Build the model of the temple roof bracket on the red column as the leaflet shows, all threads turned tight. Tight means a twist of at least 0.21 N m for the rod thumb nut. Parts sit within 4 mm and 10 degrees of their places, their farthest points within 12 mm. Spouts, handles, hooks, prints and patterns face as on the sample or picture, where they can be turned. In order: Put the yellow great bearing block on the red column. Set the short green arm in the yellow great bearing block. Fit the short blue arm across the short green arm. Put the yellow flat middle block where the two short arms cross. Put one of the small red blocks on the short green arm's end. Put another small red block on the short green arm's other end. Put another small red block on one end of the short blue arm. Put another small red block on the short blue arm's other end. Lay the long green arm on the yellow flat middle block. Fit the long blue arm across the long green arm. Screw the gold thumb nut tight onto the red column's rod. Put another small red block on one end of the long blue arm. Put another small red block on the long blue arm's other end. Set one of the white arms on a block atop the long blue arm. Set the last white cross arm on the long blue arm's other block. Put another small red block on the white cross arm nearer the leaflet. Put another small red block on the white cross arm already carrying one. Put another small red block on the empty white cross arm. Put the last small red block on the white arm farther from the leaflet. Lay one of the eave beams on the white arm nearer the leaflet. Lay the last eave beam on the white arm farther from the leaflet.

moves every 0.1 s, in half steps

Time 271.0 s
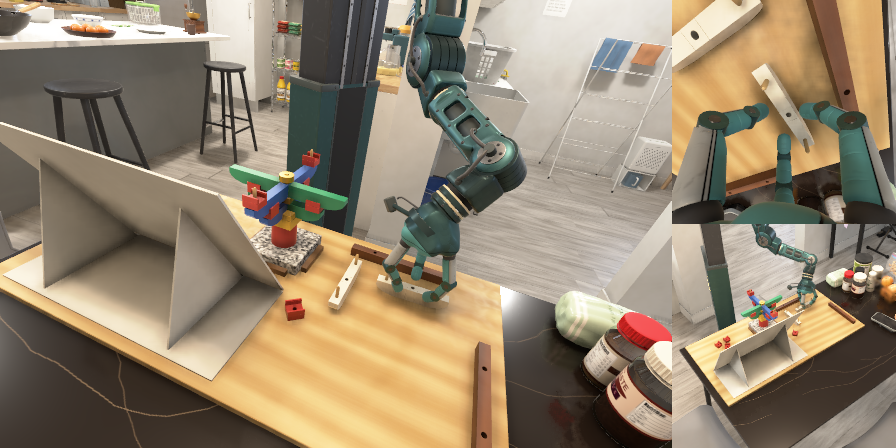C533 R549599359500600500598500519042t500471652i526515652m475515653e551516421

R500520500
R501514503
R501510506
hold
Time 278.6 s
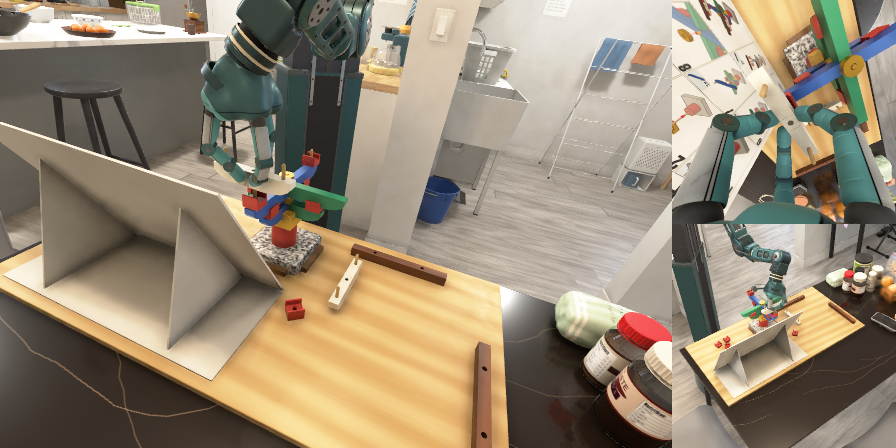C533 R476555362505600507599494512017t500486649i519511652m488507649e506507424

R502514502
R502514500
R500512500
hold
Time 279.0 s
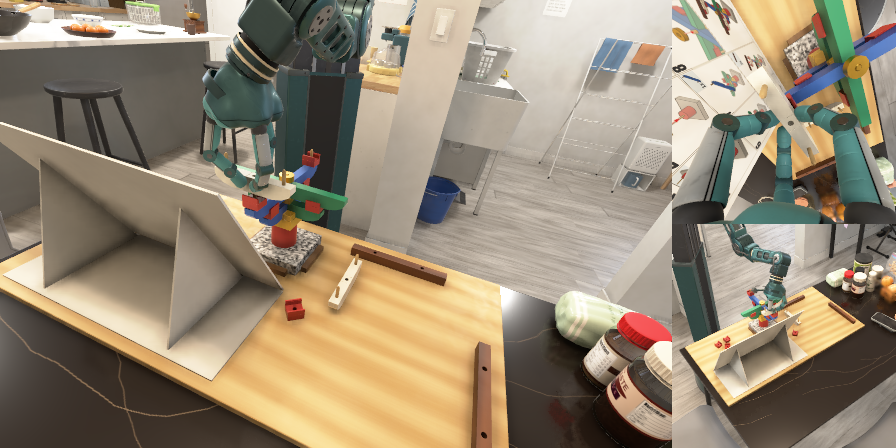C533 R476558362505600507599494512017t500486649i520511652m488507649e506507424

hold
hold
R500508500502494500500
R502512500502488500500
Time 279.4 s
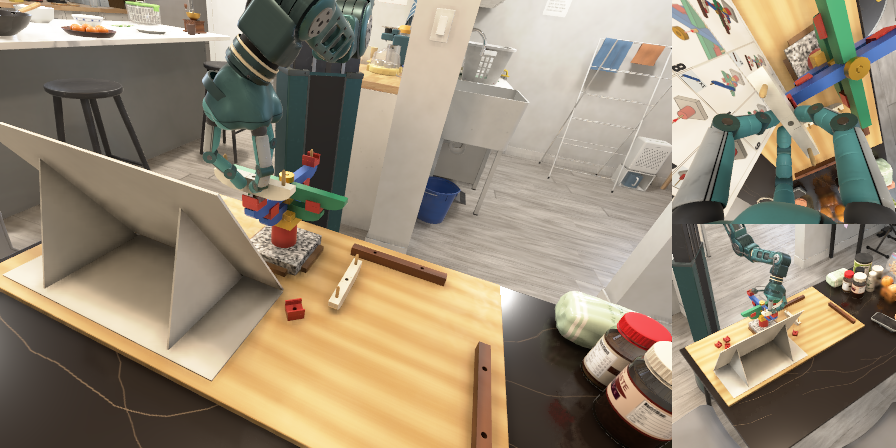C533 R476558362505600507599494514016t500486649i520511652m489507649e506507424

R502512500500496500500
R500510502500508500500
R498510502500516500500
R500508502500516500500
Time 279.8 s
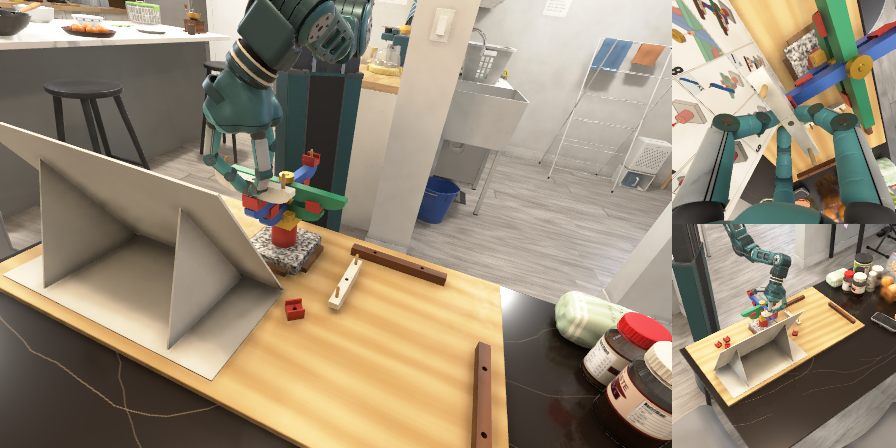C533 R476559362505600507599494509016t500486649i520511652m489506649e506507424

R500508500500512500500
R500506500500504500500
R500506500500494500500
R502506500500488500500
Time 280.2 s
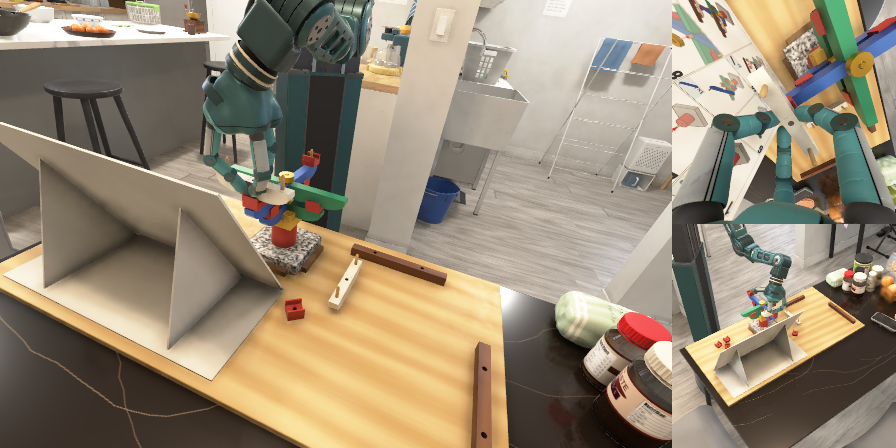C533 R476560362505600507599495509016t500486649i520511652m489506649e506506423

R502514500500490500500
R502522500
R500522500
hold
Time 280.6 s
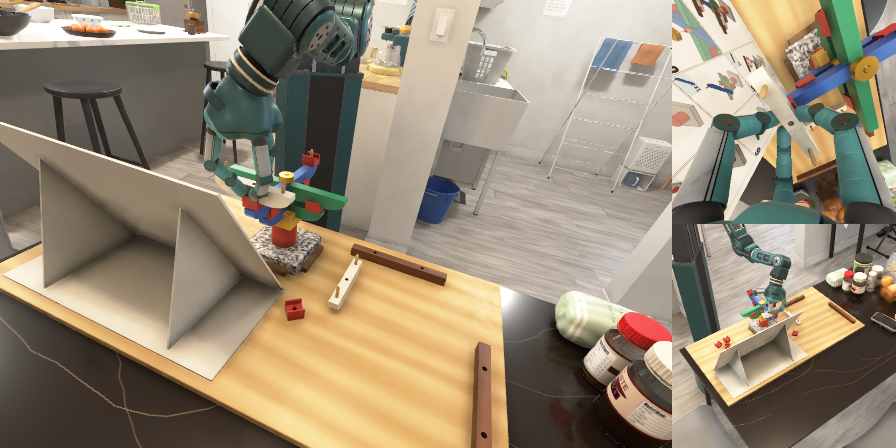C533 R476561362505600507599495512016t500487649i520512651m489506649e507507424

R500510500
R500506500
R500504500
R500500500
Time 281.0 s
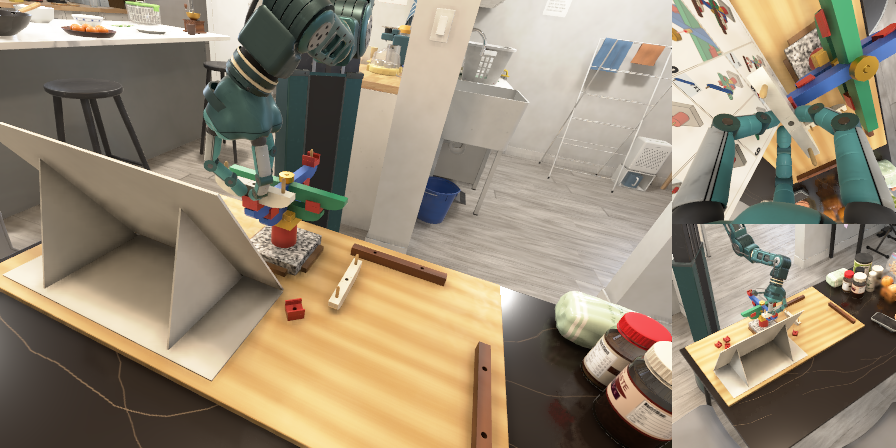C533 R476561362505600507599494512016t500487649i520512651m489506649e507507424

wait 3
Rt500501500i488493495m503498498
Rt500493502i496498499m495503502
Rt500488504i502501501m489506504
Rt500488504i503501501m488507504
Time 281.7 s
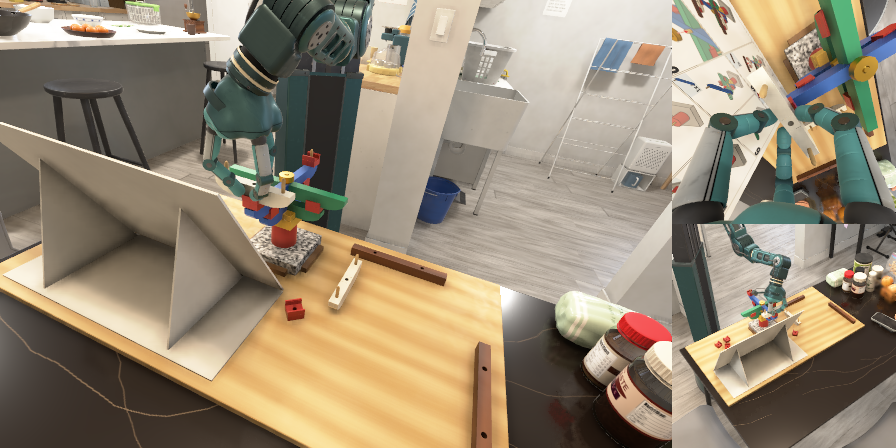C533 R476561362505600507599495512024t500480651i521512652m485508650e507507424

Rt500492502m489506503
R500502500t500498500m495503501
Rm499500500
hold
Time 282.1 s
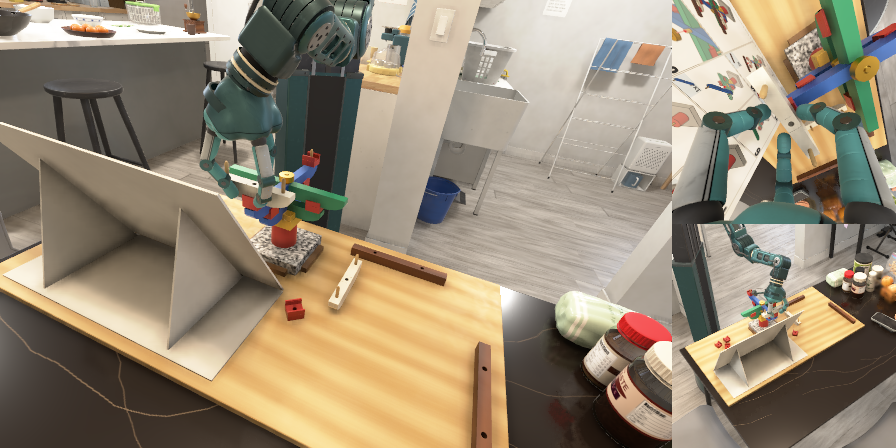C533 R476561362505600507599495512037t500474653i523513653m476514653e507507424

hold
R500476500t500497500i503502500m498501500
R504450501
R515428507500494500500t500497500
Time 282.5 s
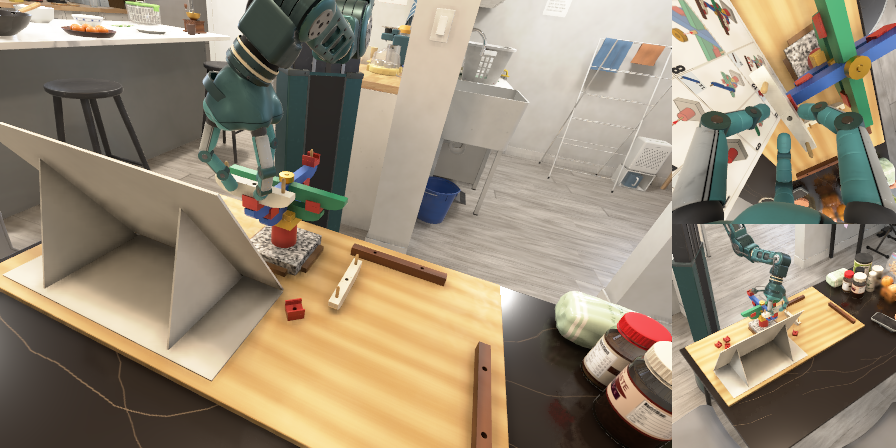C533 R476557362505600507599495512040t500472652i525514653m475514653e507507424

R531426518500486500500
R558444538498474500500
R583468553498462498500
R602492565498452498500
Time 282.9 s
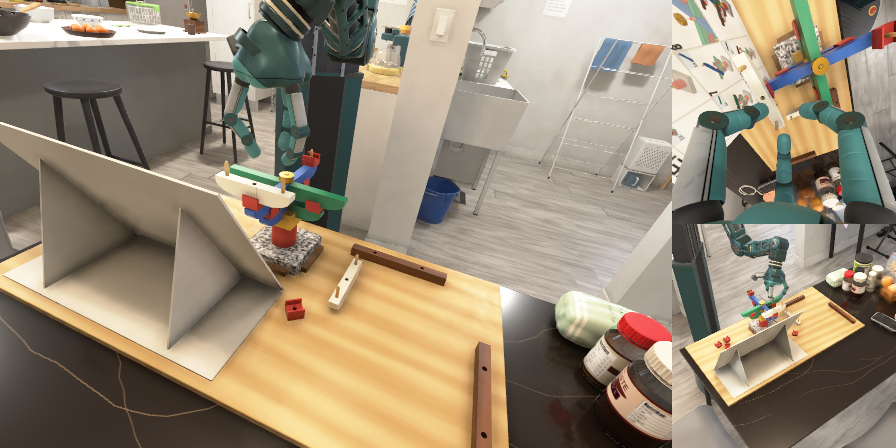C533 R487545369504600506596495528042t500470652i526515653m475515653e511511431

R607506566496448497500
R605516565496446497500
R606522563496442497500
R604526563496440497500
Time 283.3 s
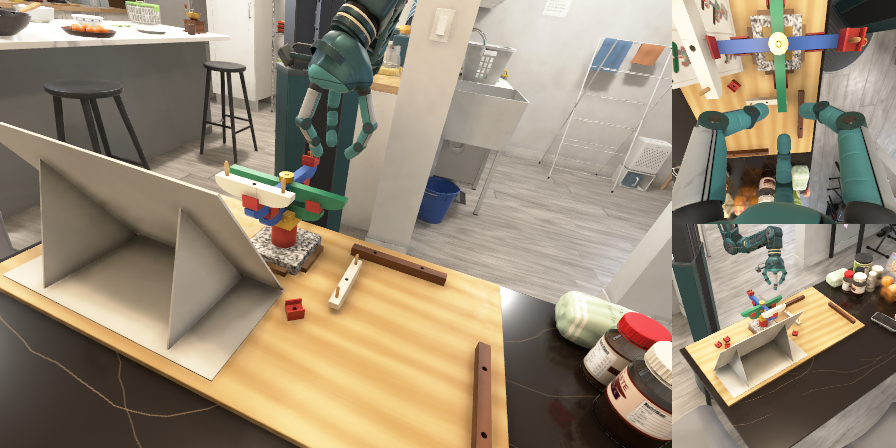C533 R509547382502600504578495562042t500470652i526515653m475515653e518517450

R604528563498438498500
R602528565498436498500
R604530563497432495500
R604530563497430495500
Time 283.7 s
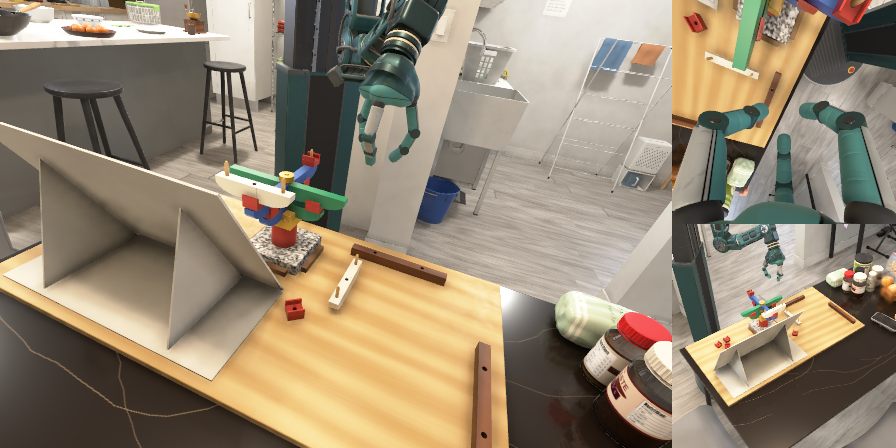C533 R530553395501600503542497590042t500470652i526515653m475515653e517519467

R606530563496426497500
R604528563498424498500
R604530563498424498500
R606530563498424498500
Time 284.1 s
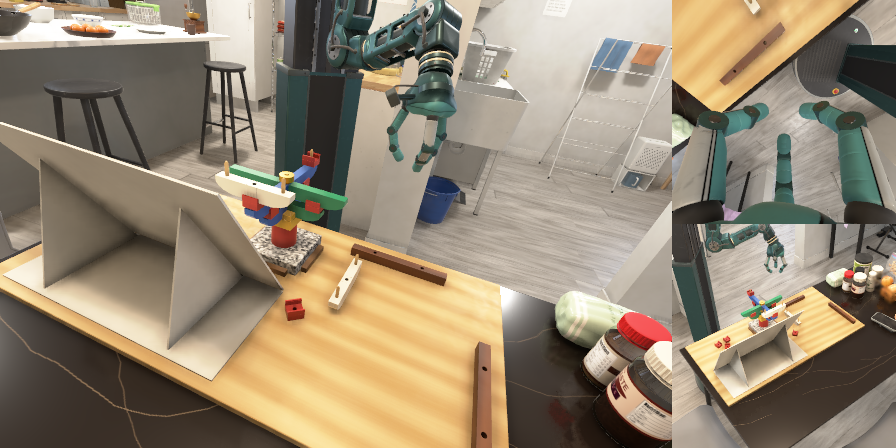C533 R551559408500600502491498600042t500470652i526515653m475515653e511519475

R606530563498424498500
R604528561498426498500
R601528558500430498500
R588524552500440498500
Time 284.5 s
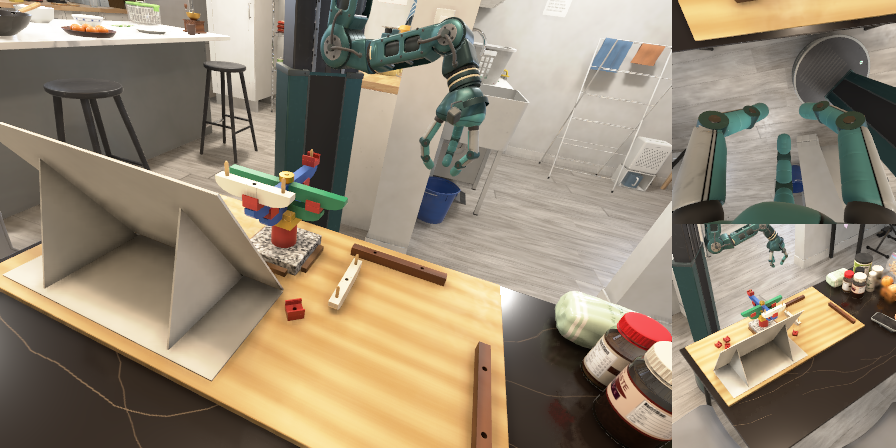C533 R572564421499600500442500582043t500470652i526515653m475515653e509519473

R573520543500452498500
R555516531500466498500
R539512522500476498500
R518506510500488498500
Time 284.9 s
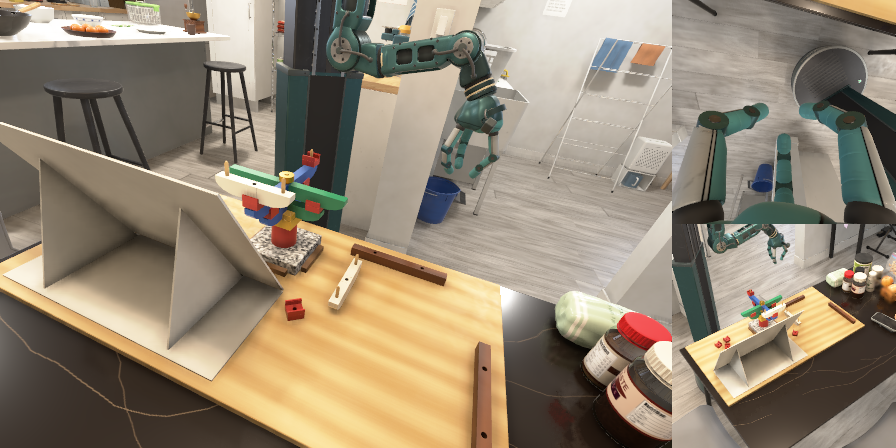C533 R583568428499600500422500563043t500470652i526515653m475515653e512519470

R507500503
hold
hold
B500500496
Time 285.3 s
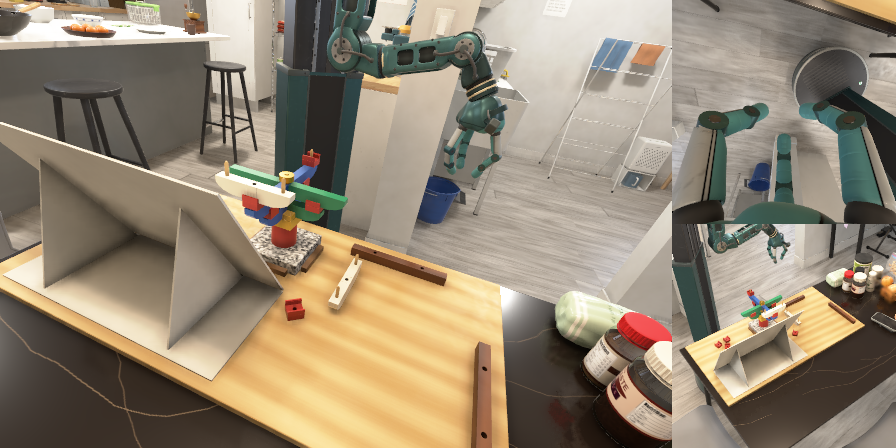C533 R584568428500600500421500562043t500470652i526515653m475515653e512519469

B500500484
B500500467
R498500498 B500500449
B500500437
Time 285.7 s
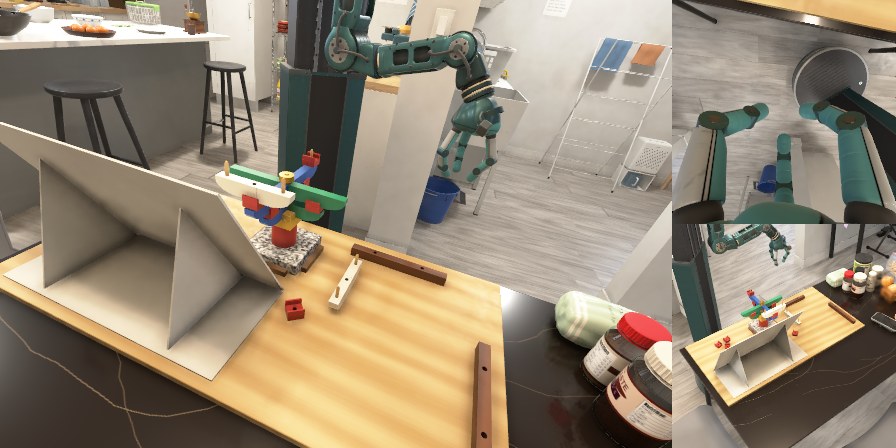C533 R578568421500600500428500570043t500470652i526515653m475515653e511519469

B500500430
R498500500 B501500428
B501500431
B501500438
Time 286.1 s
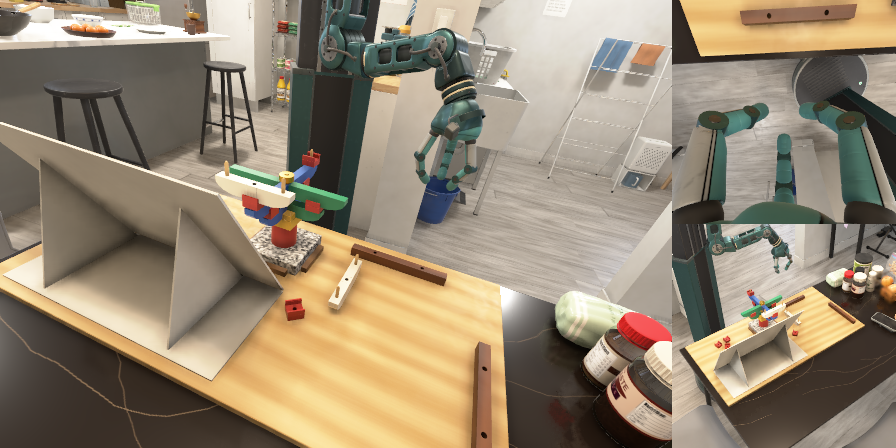C533 R563568408500600500444500583043t500470652i526515653m475515653e508519469

B501500451
B501500467
R502500500 B501500484
B505500489
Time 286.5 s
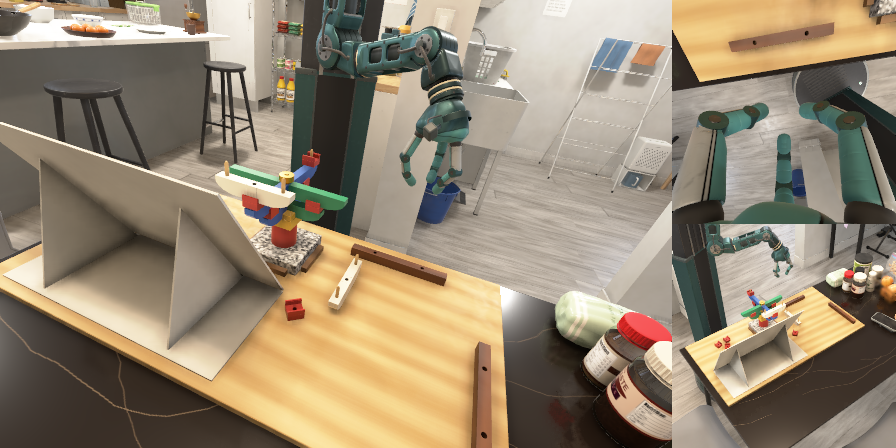C533 R557568404500600500451500587043t500470652i526515653m475515653e506519469

R502500502 B513500479
B523499458
R499502494 B531498438
B537497425
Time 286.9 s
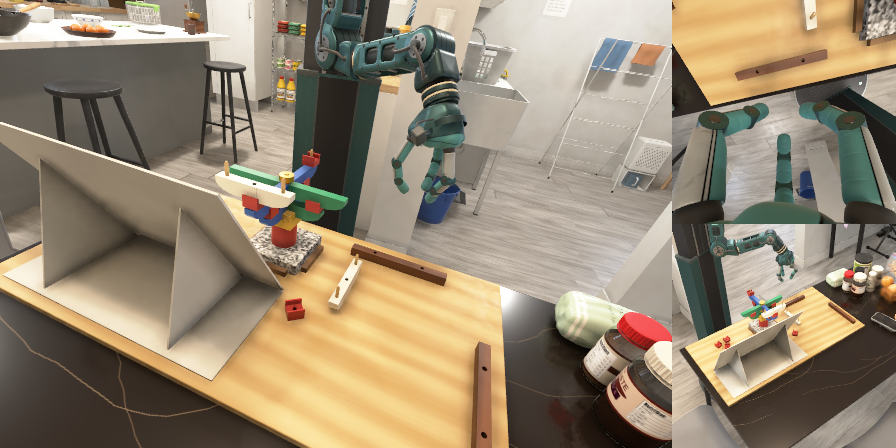C533 R549568390500600499460501592043t500470652i526515653m475515653e505519462

R496502493 B540497419
B540496419
B538497425
B532497436
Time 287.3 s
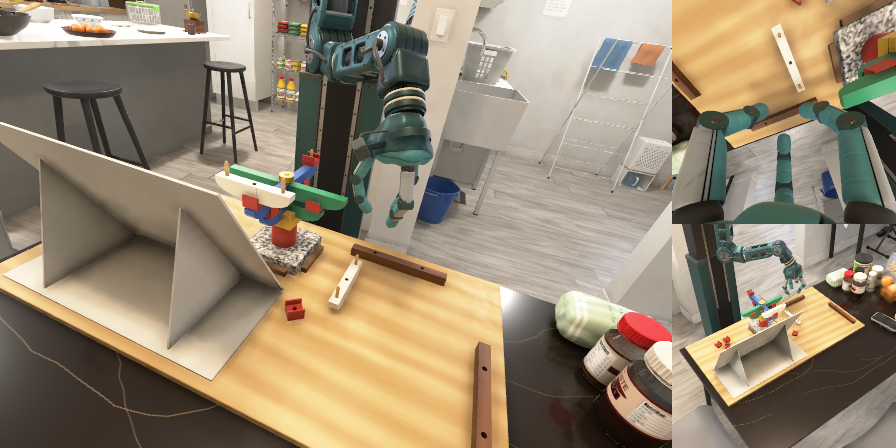C533 R528568367500600500479500598043t500470652i526515653m475515653e500519447

B524498452
B514498470
hold
R506498506
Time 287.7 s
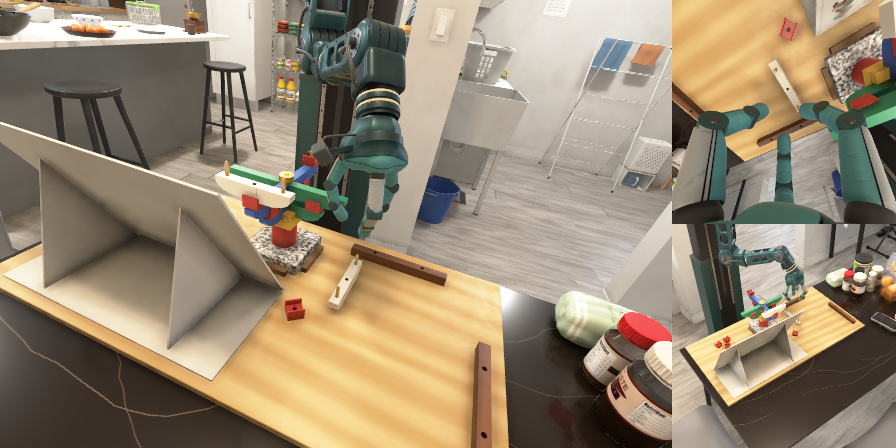C533 R520568361500600500487500599043t500470652i526515653m475515653e497519441

hold
hold
hold
hold
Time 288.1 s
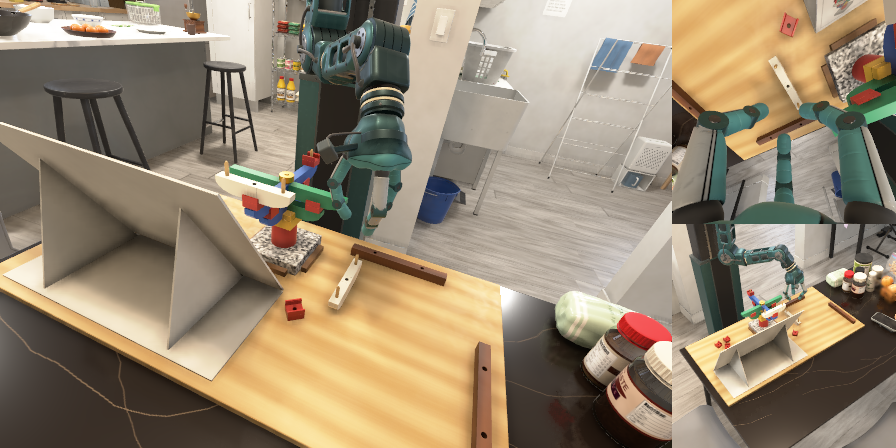C533 R521568361500600500486500599043t500470652i526515653m475515653e497519441

hold
hold
hold
R501520502 B500500500
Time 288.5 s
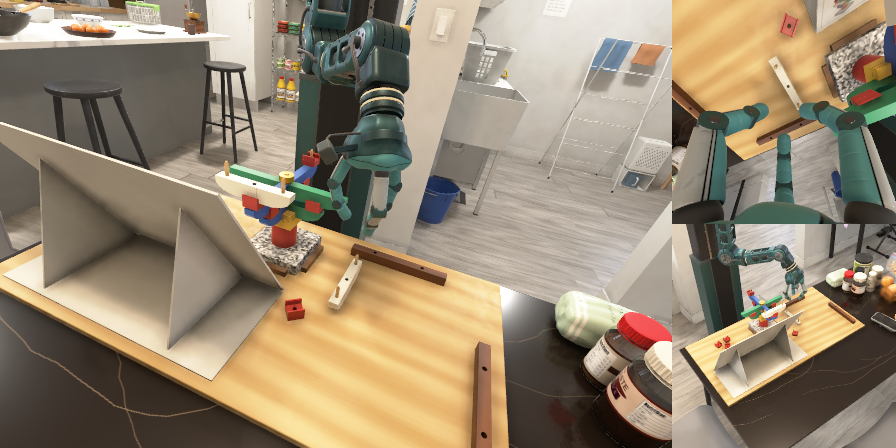C533 R521568361500600499486500599043t500470652i526515653m475515653e497519441

R498544501
R497570502
R497580502
R498580504
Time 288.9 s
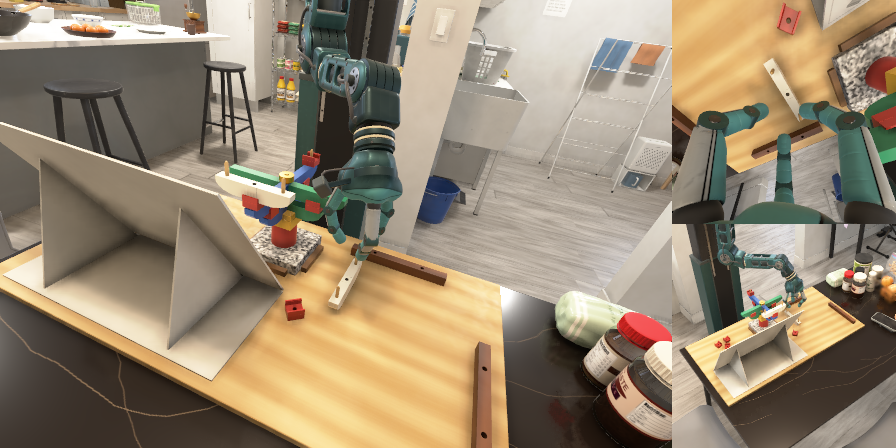C533 R520582362500600500486500599043t500470652i526515653m475515653e497519442

R499570503
R501552502
R500536500500498500500
R498518501
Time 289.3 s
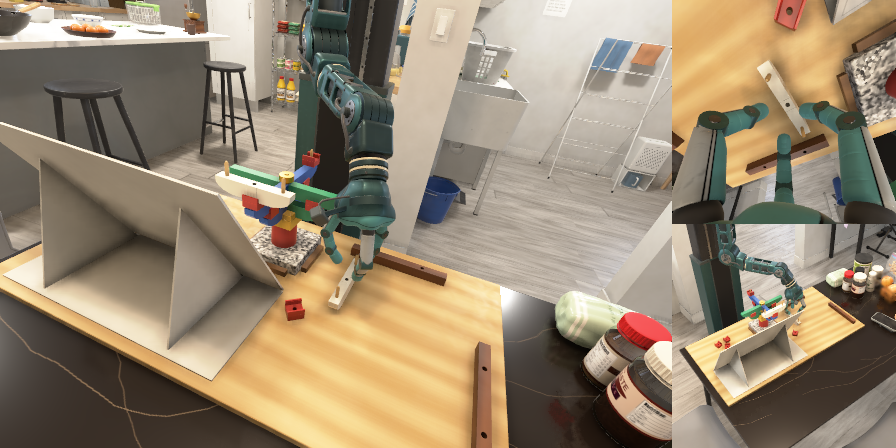C533 R520592362500600500485500599043t500470652i526515653m475515653e497519440

R498506501
hold
hold
R499518498
R498534497
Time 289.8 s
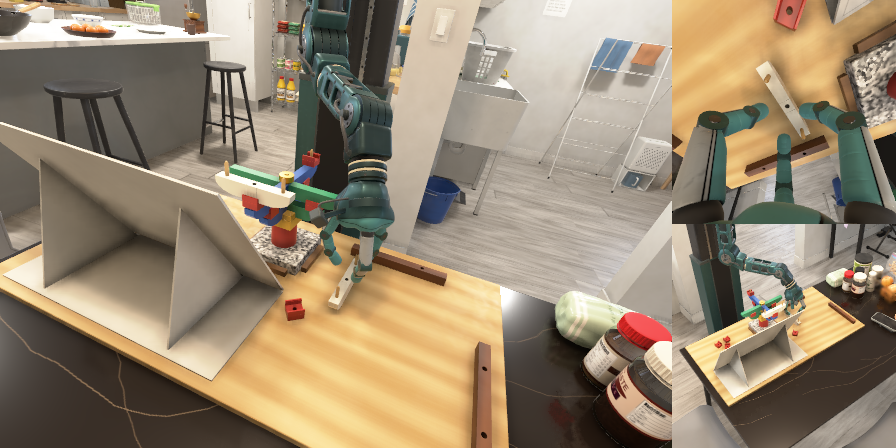C533 R520594362500600500485500599043t500470652i526515653m475515653e497519440

R499540498
R499532498
R500526500
R500520500
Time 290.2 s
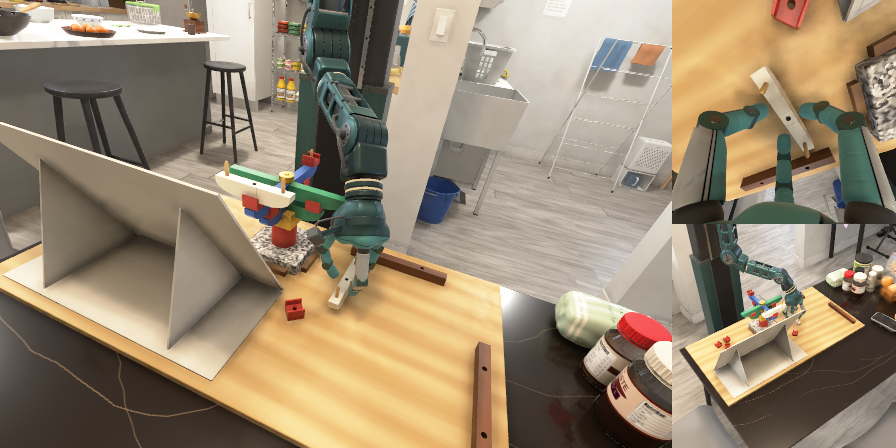C533 R520601362500600500485500599043t500470652i526515653m475515653e498519438

R498514501
R497510502
hold
R498502501
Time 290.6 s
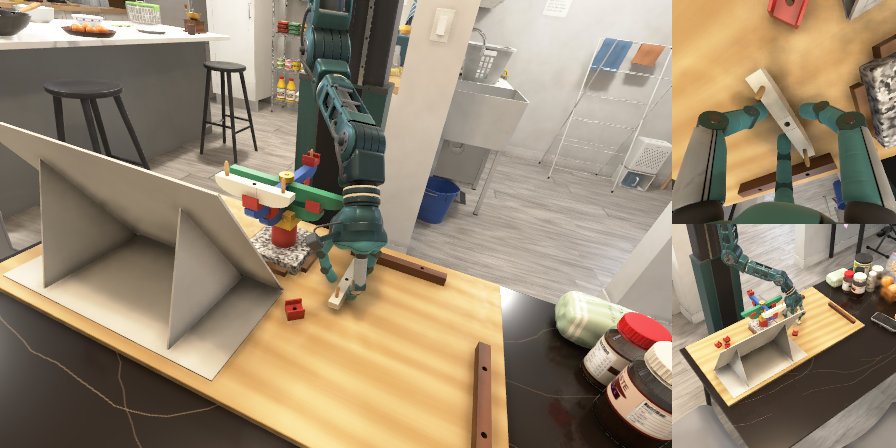C533 R520603362500600500485500599043t500470652i526515653m475515653e498519437

hold
hold
Rt500503500i497498500m503498500
Rt500508500i492495500m508495500
Rt500504500i498499499m502499499
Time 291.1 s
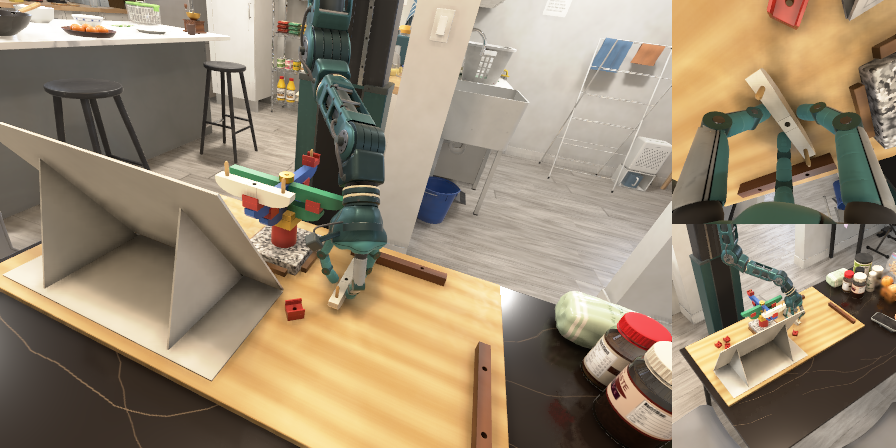C533 R520603362500600500485500599033t500475653i521512653m479512653e498519437

Rt500505498i493496497m507496497
Rt500502500i497499500m503499500
Rt500504501
Rt500503501i503501501m498501501
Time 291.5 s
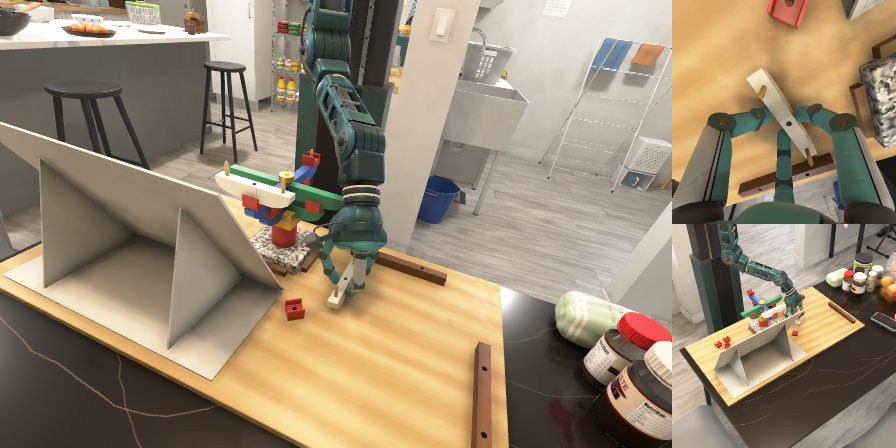C533 R520603362500600500485500599027t500478653i519511653m481511653e498519437

Rt500501500i499499500m501499500
Rt500503498i493496497m506496497
Rt500506497i490494496m509495496
Ri490494496m509495496
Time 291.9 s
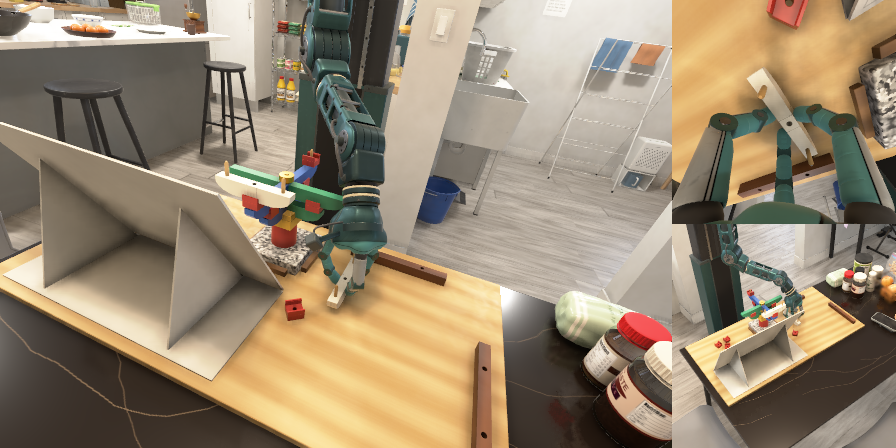C533 R519603362500600500485500599022t500481651i519511652m485509651e498519437

Rt500506497i489494495m509495496
Rt500506497i487493494m509495496
Rt500506498
Ri486492494m508495496
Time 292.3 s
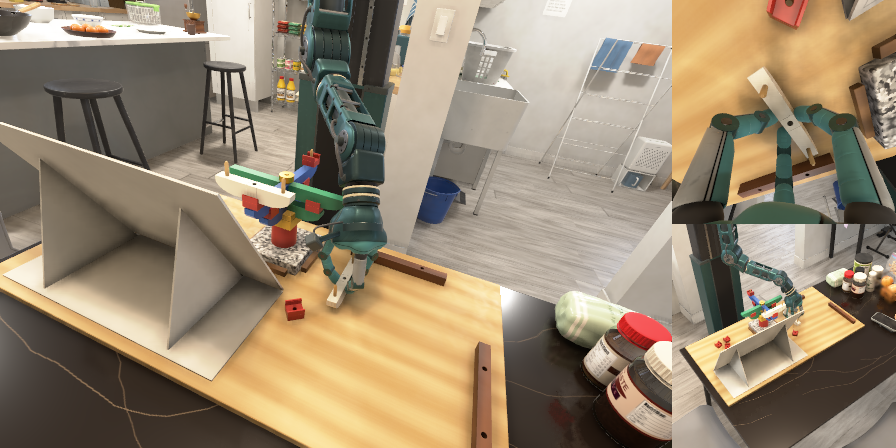C533 R519603362500600500485500599019t500484650i519511653m487508650e498519437

R500496500t500505498i486492493
R500482500m508495496
R500462500
R500434500
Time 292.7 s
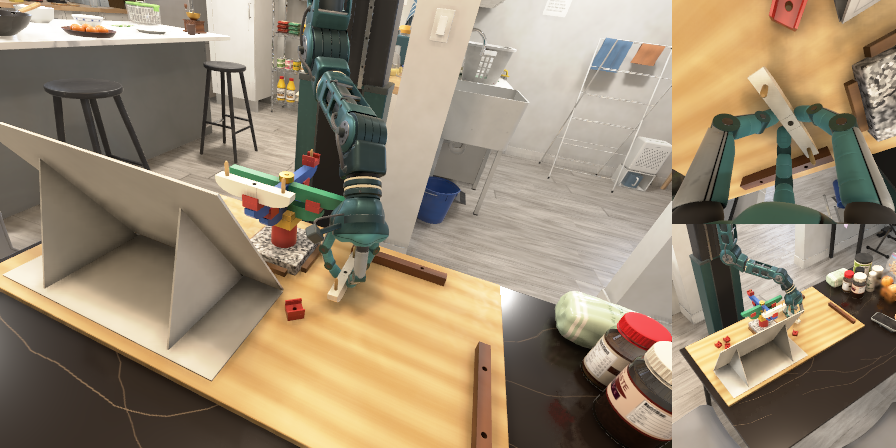C533 R520598362500600500485500599018t500485650i519511653m488507650e498519439

R500412500
R500398500t500505498i485491493m508495496
R500394500t500506497i484491492m509495495
R500402500
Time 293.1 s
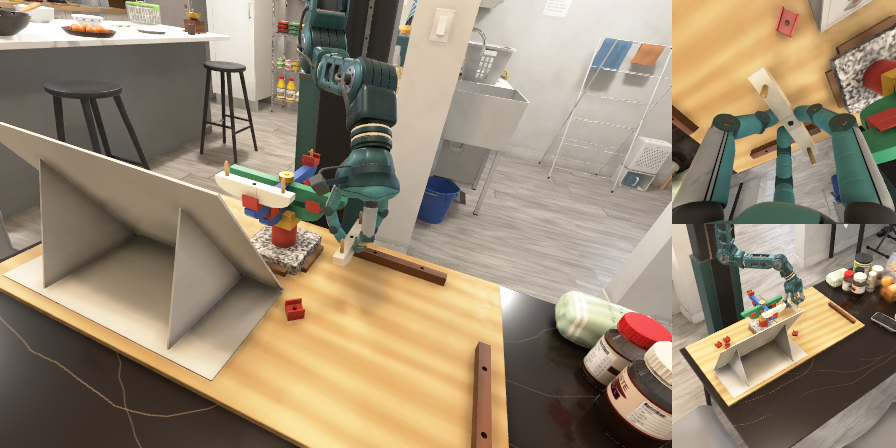C533 R519577362500600499485501599018t500485650i519511653m488507650e497519442

R500418500
R500440500t500505498
R502460499
R500480500
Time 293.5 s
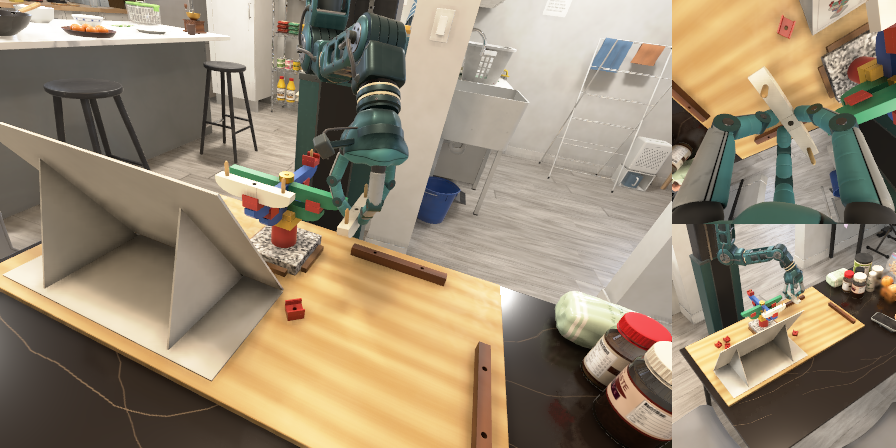C533 R520566362500600500485500599017t500485650i519511653m488507650e497519442

hold
hold
Rt500504498i485491493m508496496
B499500501
Rm507496496 B494500509
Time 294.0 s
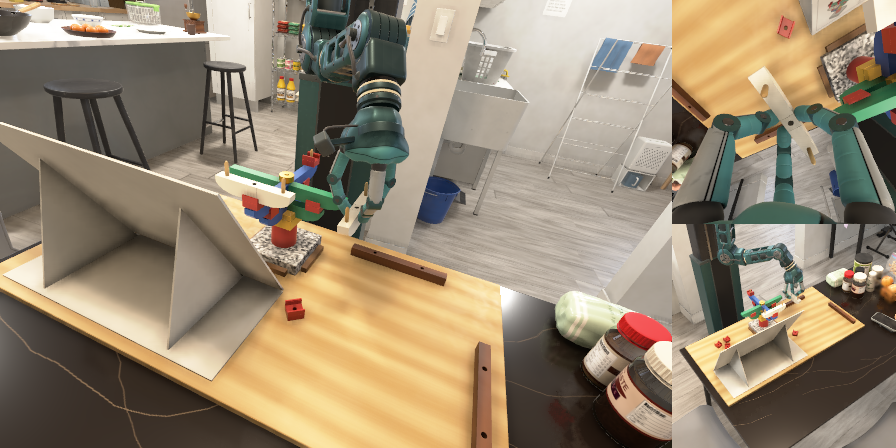C533 R520566362500600500485500599018t500485650i519511653m488507650e497519442

Ri485492493 B485500524
R503498501 B474499542
B465498556
R505496509 B458498566
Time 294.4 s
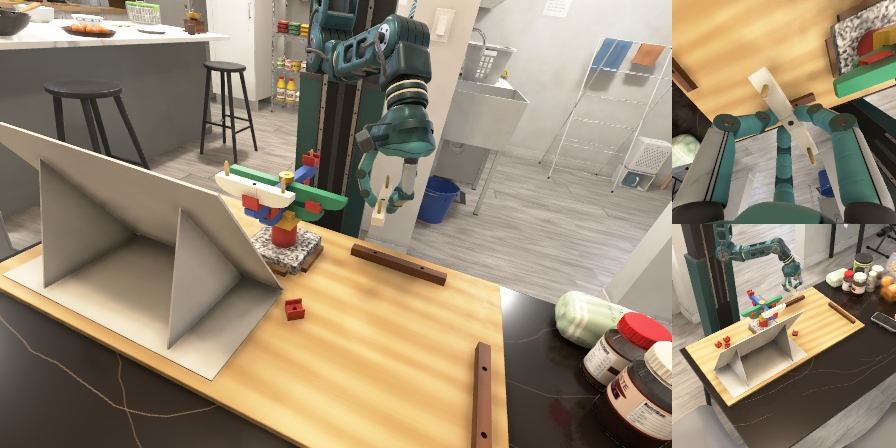C533 R534566375500600500473500596018t500485650i519511653m488507650e501519449

B454497570
B455497571
B458497566
B465498555
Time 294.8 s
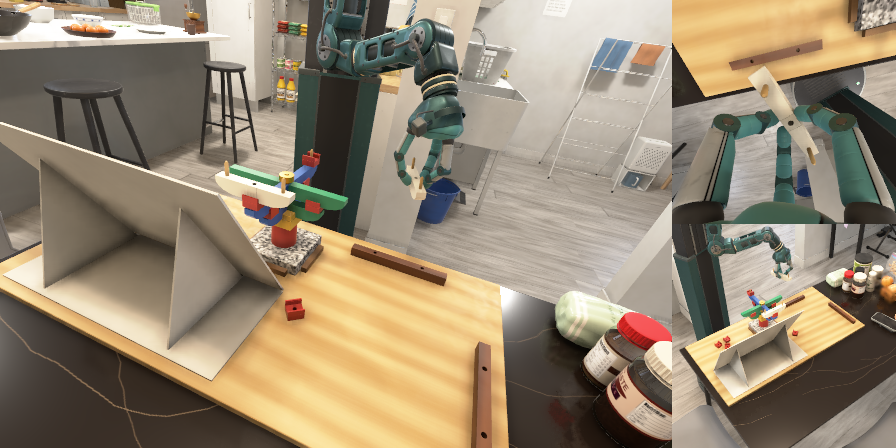C533 R553565401500600500454500589018t500485650i519511653m488507650e506519467

B474499540
B485499523
R499502494
R498502492
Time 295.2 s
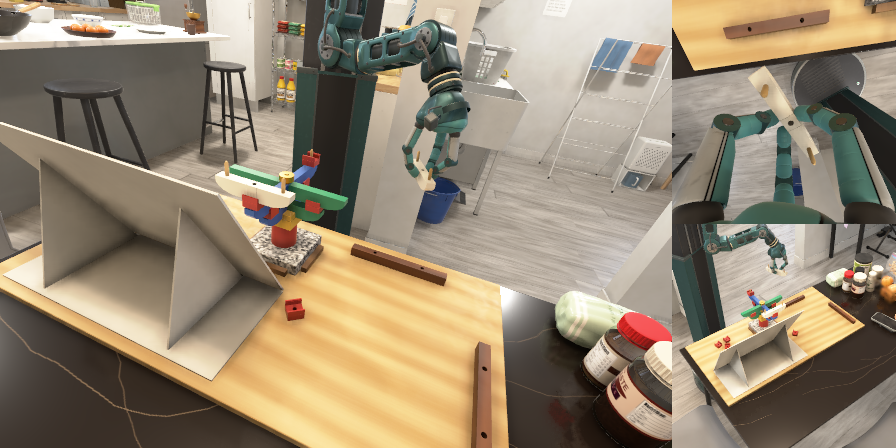C533 R557565409500600500449500586018t500485650i519511653m488507650e506519474

hold
hold
hold
hold
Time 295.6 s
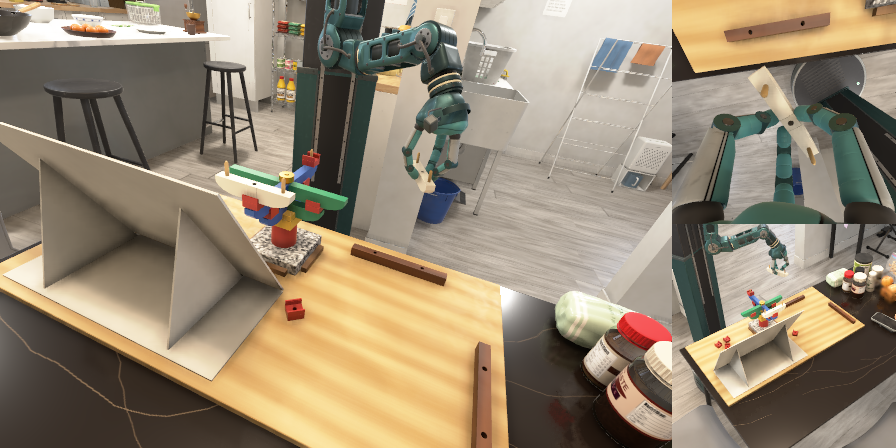C533 R557566408500600500449500586018t500485650i519511653m488507650e507519474

R484494503500514500500 B500500500
R465488501502528500500
R445482500502544500500
R431478501502556500500
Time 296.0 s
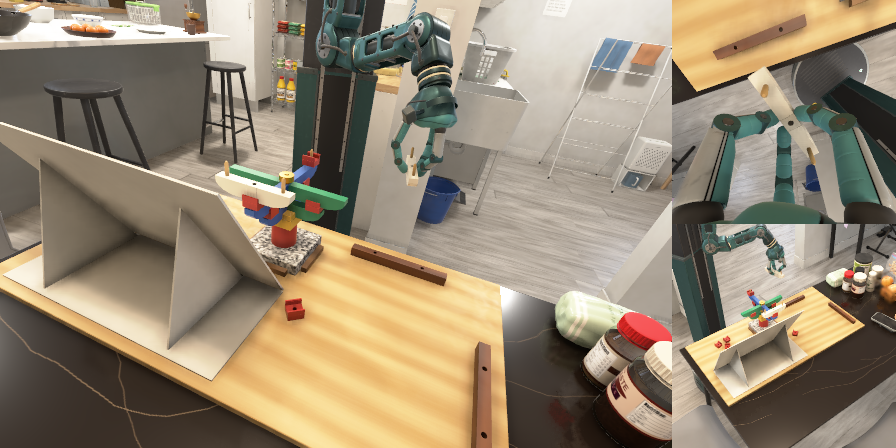C533 R549563409500600501470499595018t500485650i519511653m488507650e505519476

R423474503502564500500
R422474505502568502500
R422474505502568502500
R425474502503568504500
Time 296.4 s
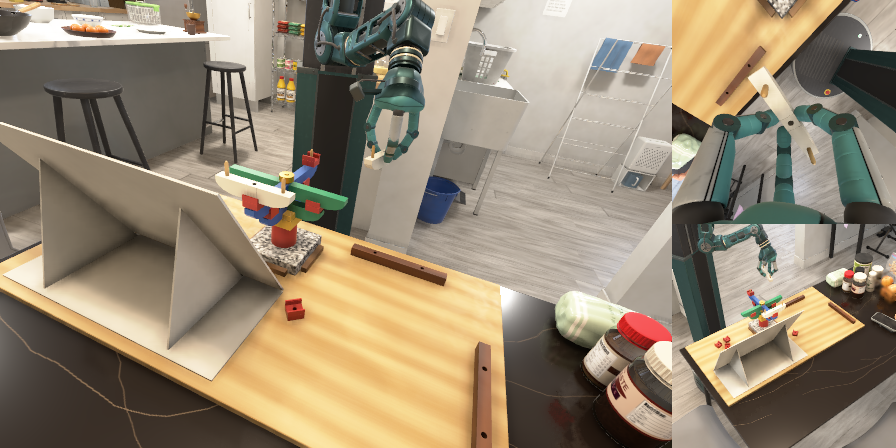C533 R533557410502600502517498599018t500485650i519511653m488507650e504518480

R427476502503568504500
R427476502503570504500
R427476502503570504500
R429476501505568503500
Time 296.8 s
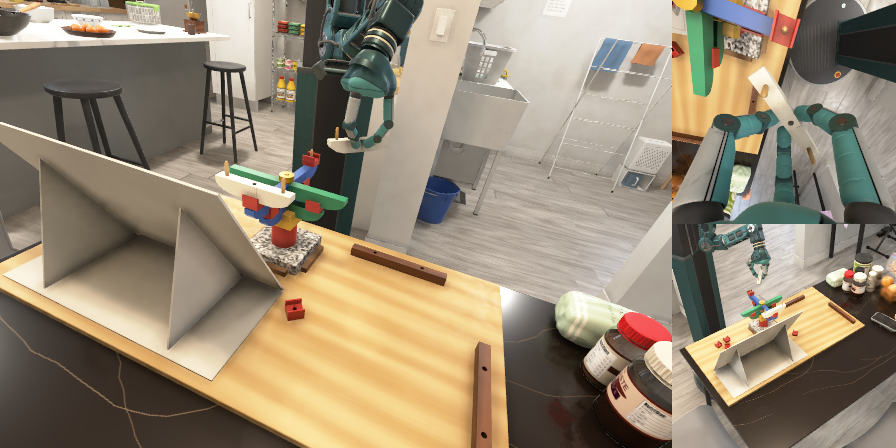C533 R518553410502600503562497579018t500485650i519511653m488507650e506518480

R431476501505568503500
R431478501505568503500
R431482503503568504500
R433488503503566504500
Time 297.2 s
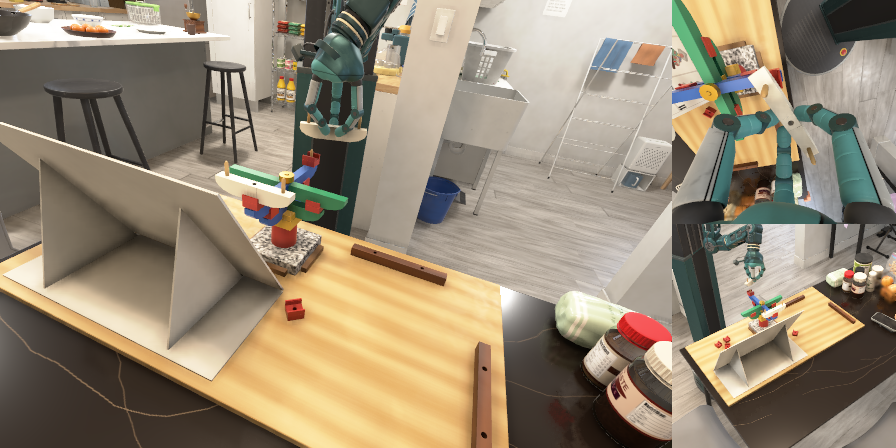C533 R504548411503600504591496541018t500485650i519511653m488507650e509519475

R441496499503556506500
R450506495503546506500
R469518498503528504500
R489528504502514502500
